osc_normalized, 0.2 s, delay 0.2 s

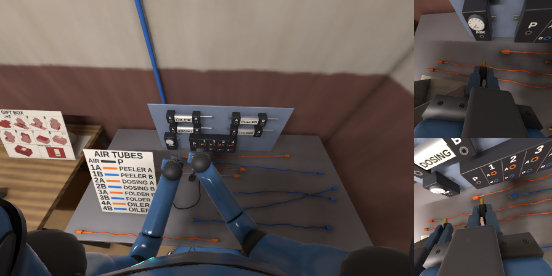R 552 74 935, 64 16 -75, -1 -98 -21, 16. L 529 204 907, 64 24 -73, 0 -95 -32, 16. Base. Camera 106 3 1638, 62 3 -78, 4 -100 0

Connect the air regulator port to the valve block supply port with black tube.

[0.098, 0.095, -0.176, 0.000, 0.000, 0.000, 1.00, 0.122, 0.095, -0.174, 0.000, 0.000, 0.000, 1.00, 0.000, 0.000, 0.000]
